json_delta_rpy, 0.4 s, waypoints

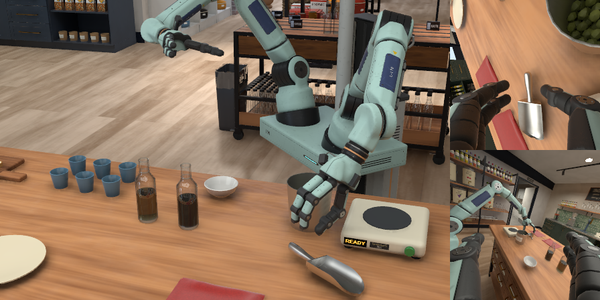R 541 -25 350, -15 99 -7, 97 16 20, 152, tips 0 -92 177, 15 90 178, -15 90 178. L 560 715 92, 60 1 -80, -79 -20 -59, 59, tips 0 42 177, 15 -40 178, -15 -40 178. Camera 1265 1776 804, -38 -84 -38, -91 42 -2

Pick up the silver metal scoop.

{"right": {"position": {"x": 0.2, "y": 0.3, "z": 0.1}}, "left": {"position": {"x": 21.1, "y": 2.5, "z": -44.1}, "rotation": {"roll": 0.0, "pitch": 0.0, "yaw": 0.1}, "grip": 0.28, "thumb": {"thumb_x": 0.0, "thumb_y": -8.5, "thumb_z": 0.0}, "index": {"index_x": 0.0, "index_y": 8.2, "index_z": 0.0}, "middle": {"middle_x": 0.0, "middle_y": 8.3, "middle_z": 0.0}}}
